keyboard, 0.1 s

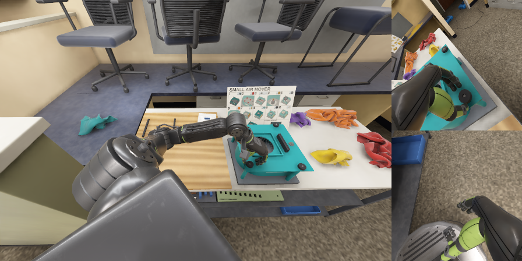R 259 925 -202, -32 69 64, 83 53 -15, 96, tips 15 -12 123, 21 106 124, 4 106 125, -13 107 122, -28 104 102. L 242 508 301, 1 100 0, -100 1 9, 37, tips 18 -19 125, 24 -70 125, 6 -71 125, -10 -40 66, -21 -39 59. Base. Head 50 47. Camera 1425, 0 73 69, 100 0 0

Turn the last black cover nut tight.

R> w1 L> a7 s9 x4 thumb -2 -1 1
